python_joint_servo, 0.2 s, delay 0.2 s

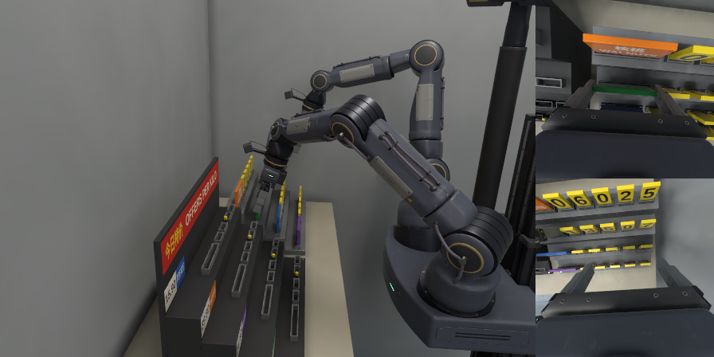R joints -12 1 -32 98 -13 56 -19, 433 -401 253, 34 0 -94, 0 -100 0, 110. L joints -36 62 16 63 -47 65 65, 534 -166 139, 34 0 -94, 0 -100 0, 99. Torso joints 474. Base. Camera 421 1008 620, 7 -94 -33, -100 -8 2
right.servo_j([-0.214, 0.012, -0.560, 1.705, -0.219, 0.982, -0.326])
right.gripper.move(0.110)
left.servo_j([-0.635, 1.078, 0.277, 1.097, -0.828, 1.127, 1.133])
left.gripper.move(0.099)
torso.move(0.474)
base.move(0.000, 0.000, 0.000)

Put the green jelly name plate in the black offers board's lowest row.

left.servo_j([-0.641, 1.067, 0.276, 1.096, -0.828, 1.136, 1.132])
left.gripper.move(0.091)
